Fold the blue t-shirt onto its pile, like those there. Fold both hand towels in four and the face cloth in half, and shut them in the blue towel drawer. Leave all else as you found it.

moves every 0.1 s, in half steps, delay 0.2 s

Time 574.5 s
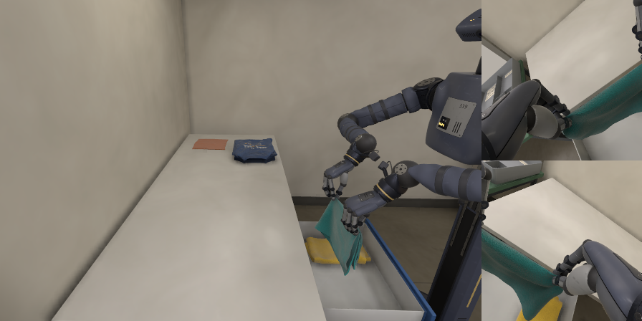C522 R590624468500599484400499495000t517539625i522553626m506554625r487548622l472549609e626579557 L588624421500600505599500489001t516466625i521449626m502450625r487453622l472451609e654556348

R557520479501500496500e503518482 L557520479499500496500e536488481
R559522481501500496500e508522481 L559524481501500496500
R558524483499500496500e511526484 L558524483501500496500
R556526485499500496500e513526484 L558526485499500496500
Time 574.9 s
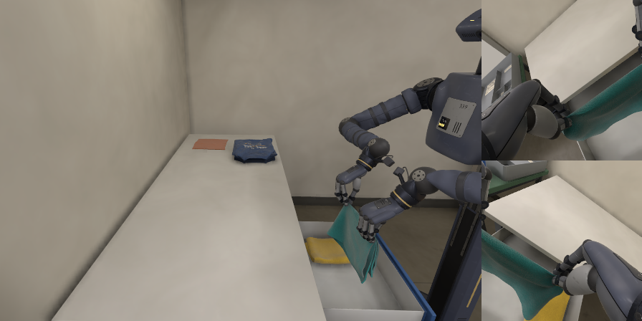C522 R601628463503599484400502495000t517539625i522553626m506554625r487548622l472549609e628583552 L599627416503600505599498489001t516466625i521449626m502450625r487453622l472451609e663555343

R551528488501500496500e513524486 L551528490499500496500
R544528492e514522491 L542528492
R537528497500500498500e513520494 L538528495
R533528498e515518499 L533528498
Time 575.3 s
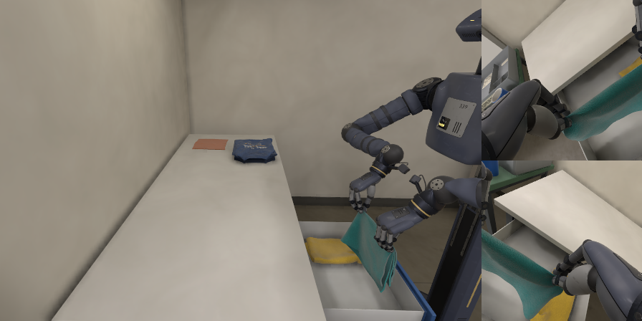C522 R612633460505599484400504495000t517539625i522553626m506554625r487548622l472549609e630587550 L610632413505600505599496490001t516466625i521449626m502450625r487453622l472451609e668554341

R531532500e515518499 L531530500
R529534500 L529532500
R525534499 L525534499
R523532498 L523534498
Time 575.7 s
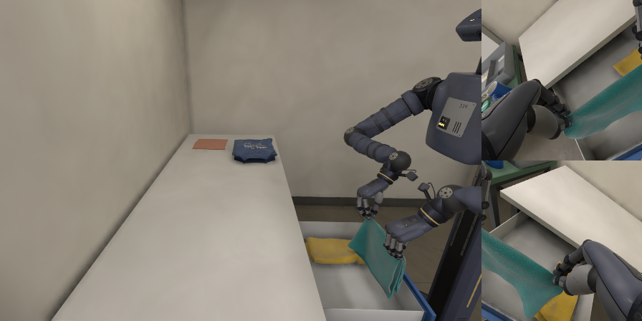C522 R620640459506599484400505495000t517539625i522553626m506554625r487548622l472549609e634592549 L618640413506600505599495489001t516466625i521449626m502450625r487453622l472451609e671557341

R520532500 L520534500
R516532501 L516532499
R512528500 L512528500
R508526500 L508526500
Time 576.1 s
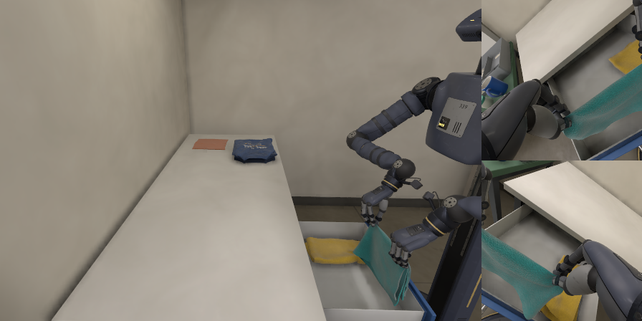C522 R625647459506599484400505495000t517539625i522553626m506554625r487548622l472549609e637596548 L623647413506600505599495489001t516466625i521449626m502450625r487453622l472451609e672560341

R506524501e504504499 L506522499
R504522501 L504520501
R504520501 L502520500
R504518501 L502520500
